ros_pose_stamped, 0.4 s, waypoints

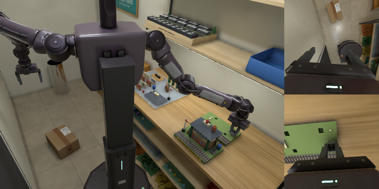R -195 -709 54, 0 1 -100, -95 -31 0, 23. L 436 461 208, 0 0 -100, 0 -100 0, 110. Base. Camera -814 142 941, 76 -28 -59, -31 -95 5
right_pose: {position: {x: -0.1946, y: -0.7089, z: 0.0542}, orientation: {x: -0.811, y: 0.586, z: 0.002, w: 0.002}}
right_gripper: {position: 0.0232}
left_pose: {position: {x: 0.4360, y: 0.4611, z: 0.2084}, orientation: {x: 1.000, y: 0.000, z: -0.001, w: 0.000}}
left_gripper: {position: 0.1100}
base: {forward: 0.0000, left: 0.0000, turn_left: 0.000}

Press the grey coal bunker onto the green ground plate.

right_pose: {position: {x: -0.1954, y: -0.7074, z: 0.0538}, orientation: {x: -0.811, y: 0.586, z: 0.001, w: -0.004}}
right_gripper: {position: 0.0000}
left_pose: {position: {x: 0.4359, y: 0.4616, z: 0.2081}, orientation: {x: 1.000, y: 0.000, z: 0.000, w: 0.001}}
base: {forward: -0.0002, left: -0.0003, turn_left: 0.000}
